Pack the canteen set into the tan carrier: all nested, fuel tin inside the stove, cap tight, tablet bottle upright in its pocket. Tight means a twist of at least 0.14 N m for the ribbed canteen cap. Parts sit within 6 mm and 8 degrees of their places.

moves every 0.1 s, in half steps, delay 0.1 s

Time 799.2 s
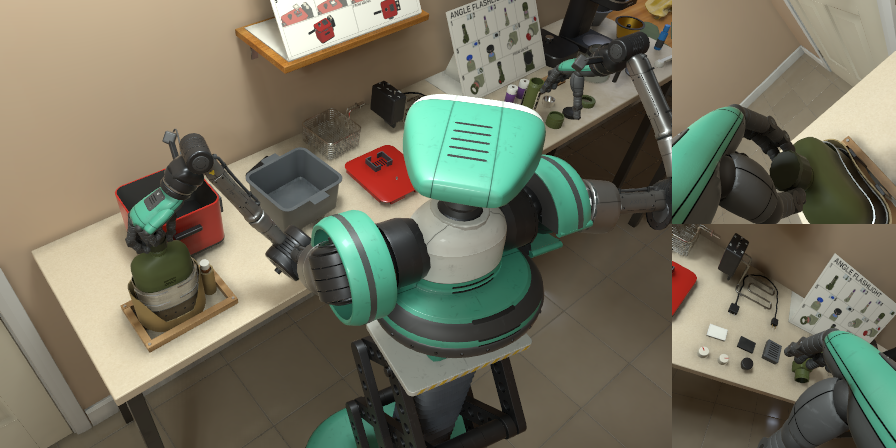C545 R642697553500600500458500591096t515488623i521606624m504606625r487607622l472604602e683698471 L418718452499600501586500550033t515478624i524430625m506431625r490457556l478458551e486740465

L500504500500512500500e501506494
L500500498500526500500
L500500498500540500500
L498500500500556500500
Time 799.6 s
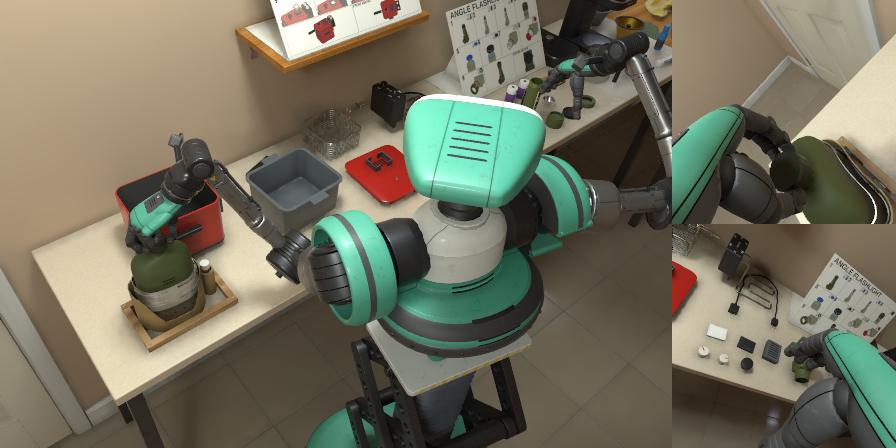C545 R642697553500600500458500591096t515488623i521606624m504606625r487607622l472604602e683698471 L418719452499600501593500538033t515478624i524430625m506431625r490457556l478458551e486741464

L498498500500570500500
L498498498500584500500e497472524
L498498498500596500500e505436557
L498498500500600502500e508388582
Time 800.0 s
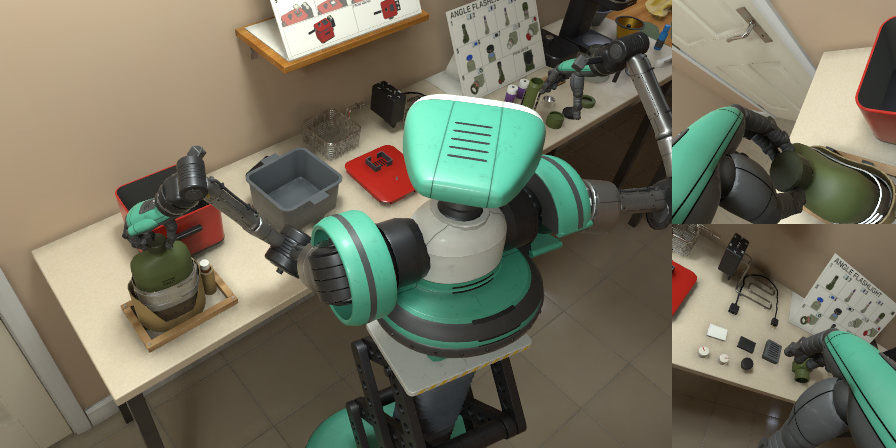C545 R642697553500600500458500591096t515488623i521606624m504606625r487607622l472604602e683698471 L418719452500600501599500484033t515478624i524430625m506431625r490457556l478458551e485739466

L498498500498602502500e501342585
L498498500498602502500e492310565
L498498500498602502500e480300532
L500498500500604502500e470314498
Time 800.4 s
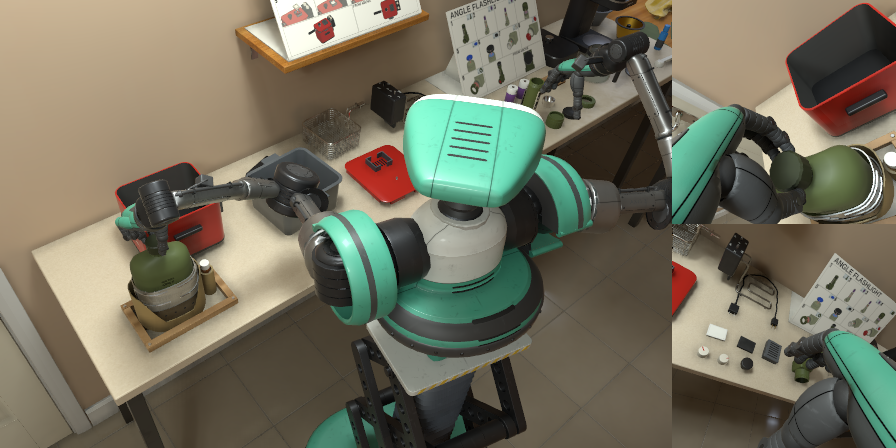C545 R642697553500600500458500591096t515488623i521606624m504606625r487607622l472604602e683698471 L418719452500600501569501428033t515478624i524430625m506431625r490457556l478458551e485708481

L500498500500604502500e465338473
L498498502500602502500e465368457
L500498502500602502500e464398451
L500498500500602502500e468412448
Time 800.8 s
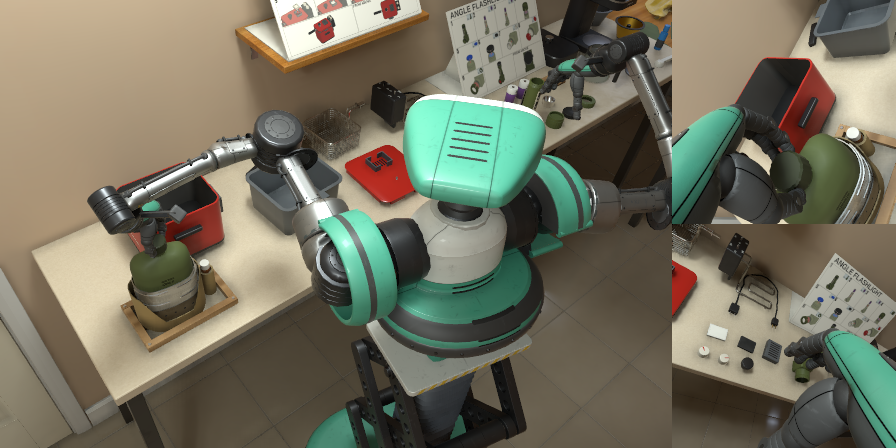C545 R642696553500600500458500591096t515488623i521606624m504606625r487607622l472604602e683698471 L418719453500600501492501400033t515478624i524430625m506431625r490457556l478458551e478674478

L500500500500602502500e475420444
L502498500500602500500e480422439
L502498500498600500500e484430437
L502498500498590500500e487446446
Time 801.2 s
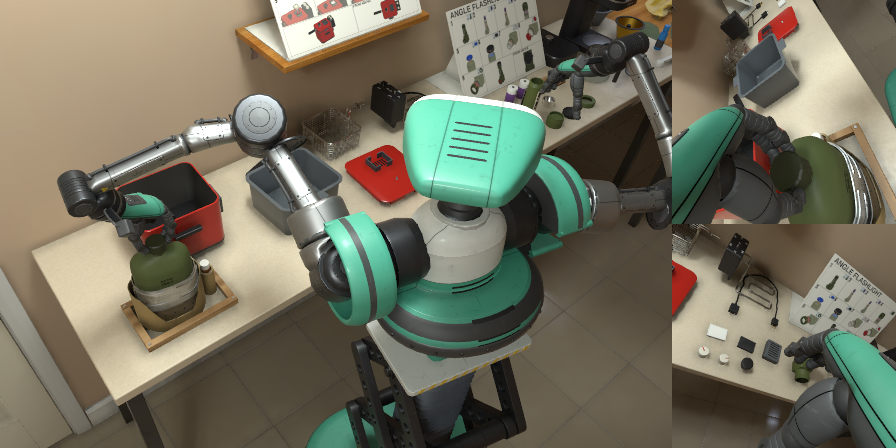C545 R642697553500600500458500591096t515488623i521606624m504606625r487607622l472604602e683698471 L418719453500600502426501433033t515478624i524430625m506431625r490457556l478458551e473656466

L502498498500578500500e489452446
L502498498500564500500e488452436
L502498498500550500500t500483496i499509498m500508497e486456432
L500498498498532500500t500494499i500503499m500503499e488472448
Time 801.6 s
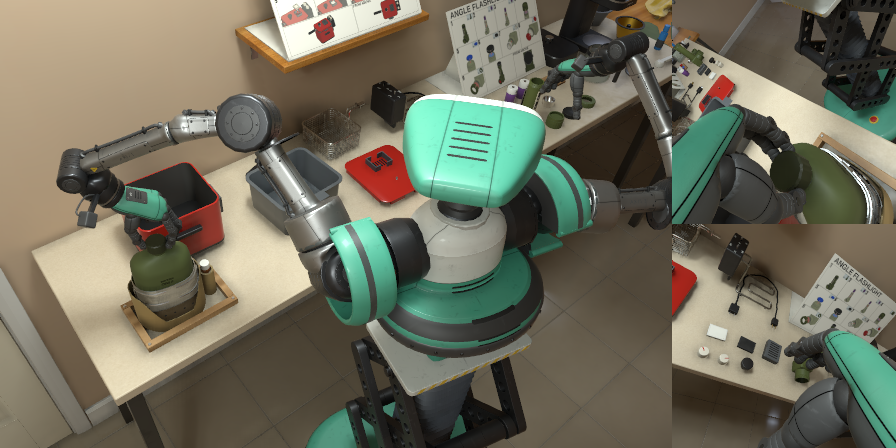C545 R642697553500600500458500591096t515488623i521606624m504606625r487607622l472604602e683698471 L418719453500600502402500481033t515478624i524430625m506431625r490457556l478458551e470645453

L500498498498518500500t500501500i500499500m500499500
L500500500500502500500t500501500i500499500m500499500e498494488
L500498500500490500500t500501500i500498500m500498500e499494490
L500498498500474500500t500502500i500498500m500498500e499494490
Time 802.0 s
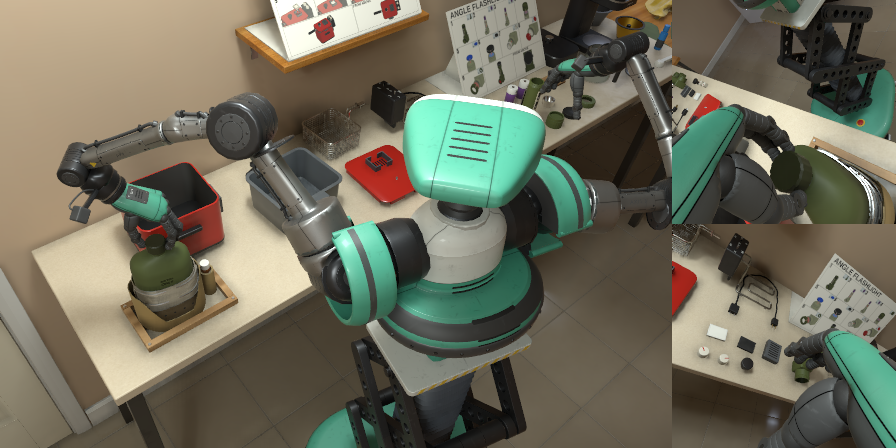C545 R642697553500600500458500591096t515488623i521606624m504606625r487607622l472604602e683698470 L418719453499600501400500490037t516481624i524428625m506429625r490457556l478458551e468641446

L500498498500458500500t500505500i500494500m500493500r500501501l500501501
L500500498500442500500r500500503l501503503
L500500498500428500500t500503500r500501504l500501504
L500500498500412500500m500498500r500503504l501502504e522478487
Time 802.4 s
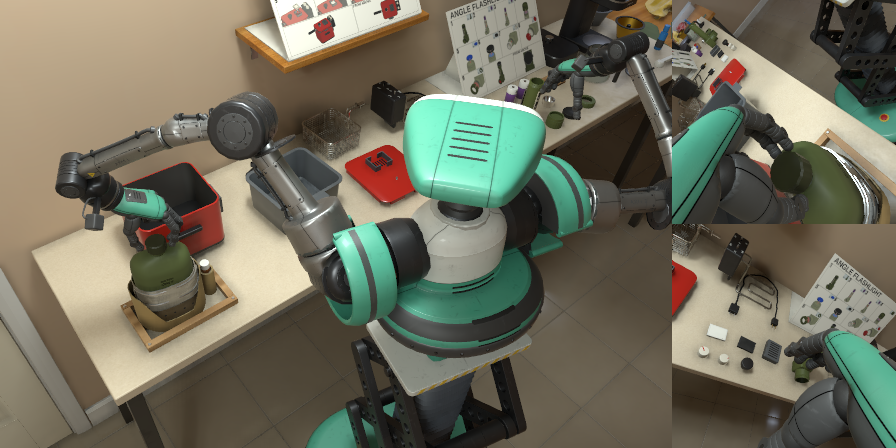C545 R642697553500600500458500591096t515488623i521606624m504606625r487607622l472604602e683698470 L418719453499600501409500458047t515485624i524423625m506423625r490457558l478460552e469640444

L498498500502400500500r500502506l501501505
L500498498502396500500l501501504
L500498498500396500500r500500504l500500503e555474509
L500498498500396500500
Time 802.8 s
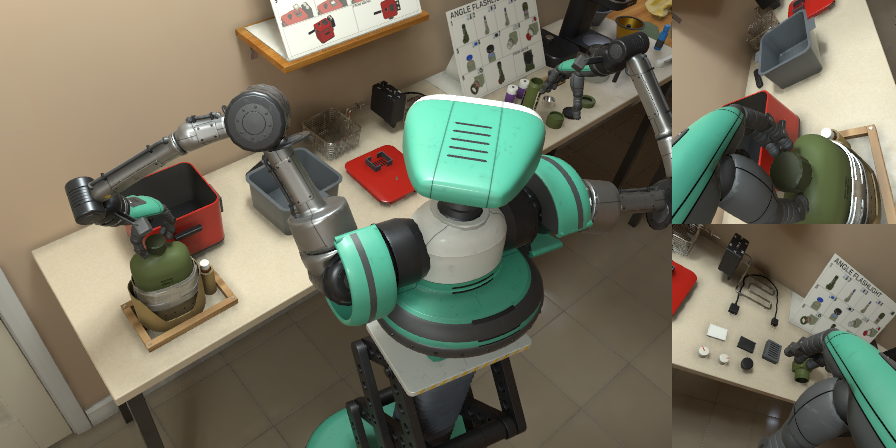C545 R642697553500600500458500591096t515488623i521606624m504606625r487607622l472604602e683698471 L418719453499600501461501408048t515485624i524422625m506422625r490460564l479461558e475635443

L500498498500396500500l500500501
L502498500500396500500r500500501e579474510
L502500500500396500500e582460474
L502500498502396500500e584460458
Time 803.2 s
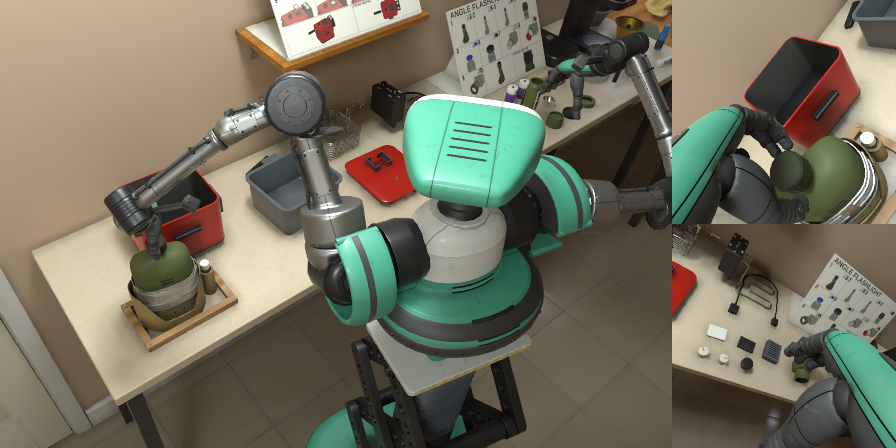C545 R642697553500600500458500591096t515488623i521606624m504606625r487607622l472604602e683698471 L418719453500600501536501407048t515485624i524422625m506422625r490460566l479461559e490631447

L502500498500398500500e581474468
L502498500500404500500e573490493
L499496504498410500500e567510531
L499498506498422502500e557528560
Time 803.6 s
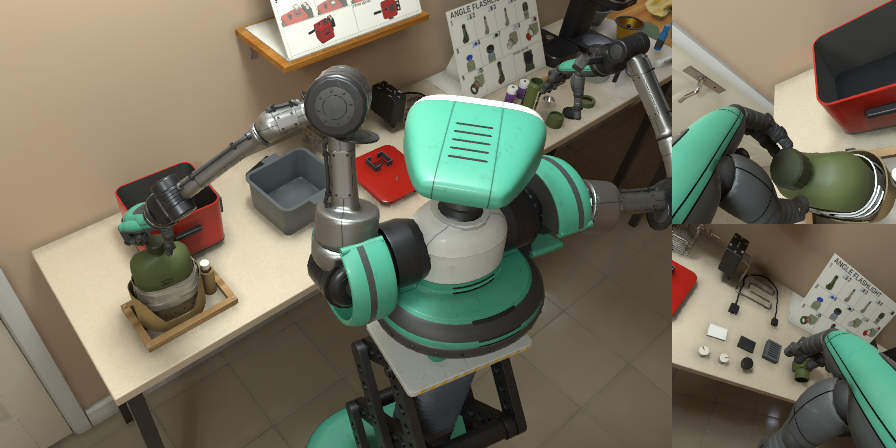C545 R642697553500600500458500591096t515488623i521606624m504606625r487607622l472604602e683698471 L418719452500600502589501455048t515485624i524422625m506422625r490460566l479461559e506625441

L499500506500438502500e548540571
L500500502500450500500e535538559
L500500500500452498500e520522531
L498500500500454498500e509506507
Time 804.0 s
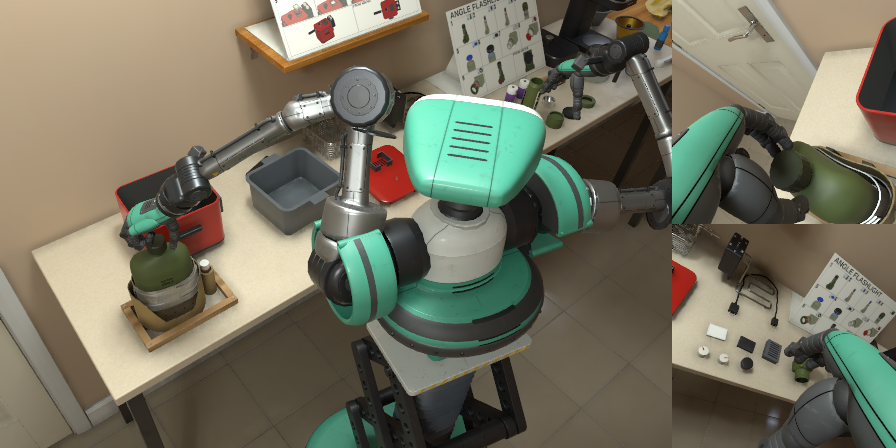C545 R642697553500600500458500591096t515488623i521606624m504606625r487607622l472604602e683698471 L418719453499600501600501498048t515485624i524422625m506422625r490460566l479461559e516632454

L498498500500460500500e502500500
L498500500500472500500e500500500
L500498502500484500500
L500500500500492500500e500502502
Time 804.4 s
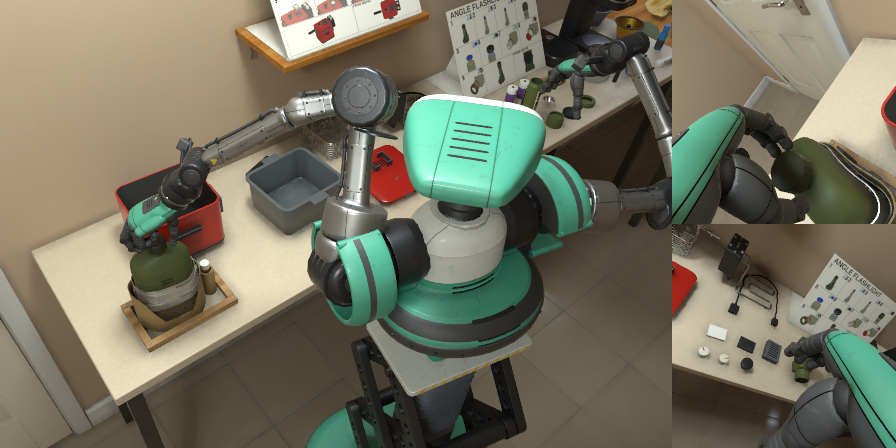C545 R642697553500600500458500591096t515488623i521606624m504606625r487607622l472604602e683698471 L418719453499600501597500522048t515485624i524422625m506422625r490460566l479461559e517632455

hold
hold
L500500500
Lt500495500i500505500m500505500
L499498504500502500500t500489500i500510500m500511500
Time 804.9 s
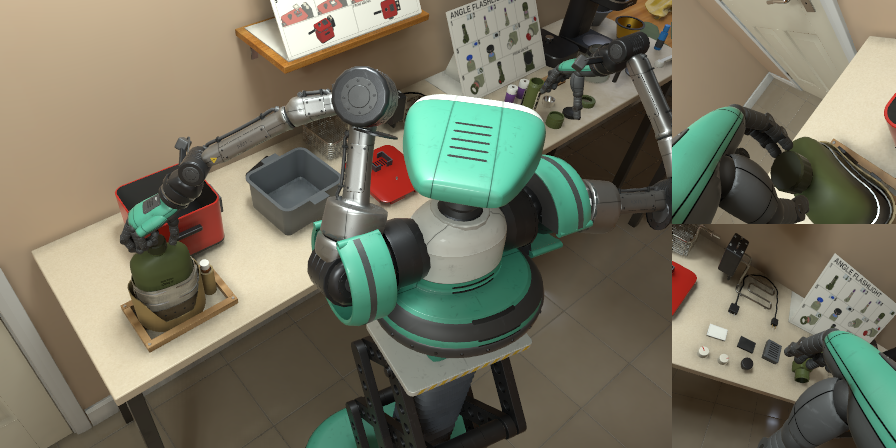C545 R642697553500600500458500591096t515488623i521606624m504606625r487607622l472604602e683698471 L418719453499600501597500525048t515485624i524422625m506422625r490460566l479461559e517633455

L499498504t500488500i500512500m500512500
L500498502500502500500t500489500i500505500m500505500
Lt500497499i500501499m500502499
Lt501489497i499504498m500505497r500500498l500499499
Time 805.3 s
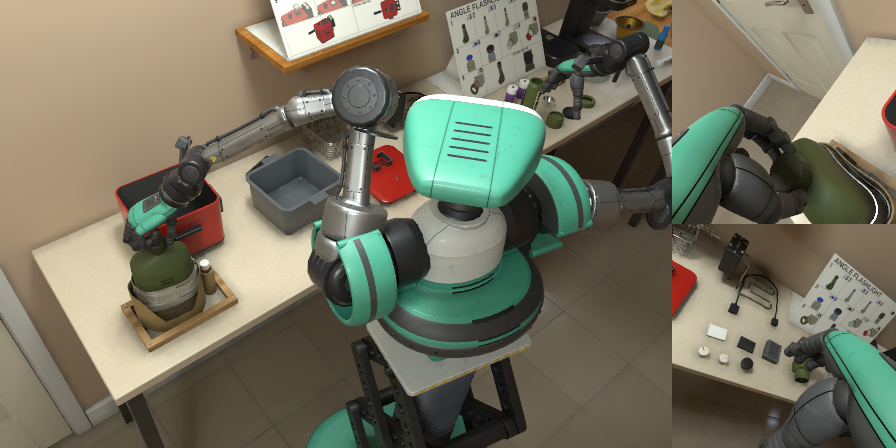C545 R642697553500600500458500591096t515488623i521606624m504606625r487607622l472604602e683698471 L418718453499600501597501523035t515479625i524430626m506429626r490460566l479461559e517632455

Lt501482495i498509498m500510496r500500497l501500497
Lt501479494i498510498m500511496l501499497
L500498500500502500500t501479495i499511498m500512497r500500497e496492487
L500498500500508500500r500500497l501500498e491484477
